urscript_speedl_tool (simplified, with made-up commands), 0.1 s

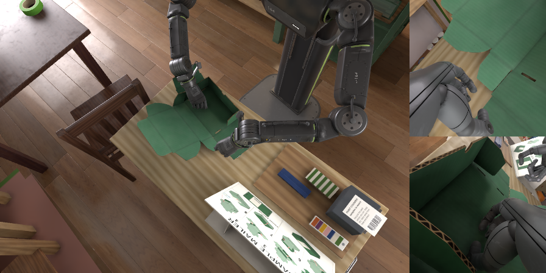R -136 1075 601, -4 100 -3, 56 -1 -83, 9, tips 14 24 87, 15 55 87, 6 37 61, -8 34 54, -18 33 49. L -21 1017 382, 11 96 26, 93 -19 30, 17, tips 14 -18 91, 14 -60 91, 5 -36 62, -8 -34 56, -18 -33 50. Base. Camera 1071, -10 92 38, 99 11 0

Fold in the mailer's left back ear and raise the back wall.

right: speedl(in_tool([0.000, 0.000, 0.000, 0.00, 0.00, 0.00]), a=5)
right: rq_move(199)
right: set_thumb([0.000, 0.000, 0.000])
right: set_index([0.000, 0.000, 0.000])
right: set_middle([0.000, 0.000, 0.000])
right: set_ring([0.000, 0.000, 0.000])
right: set_little([0.000, 0.000, 0.000])
left: speedl(in_tool([-0.050, -0.133, 0.107, -0.02, 0.22, -0.22]), a=5)
left: rq_move(199)
left: set_thumb([0.000, 0.000, 0.000])
left: set_index([0.000, 0.000, 0.000])
left: set_middle([0.000, 0.000, 0.000])
left: set_ring([0.000, 0.000, 0.000])
left: set_little([0.000, 0.000, 0.000])
set_base([0.000, 0.000, 0.00])
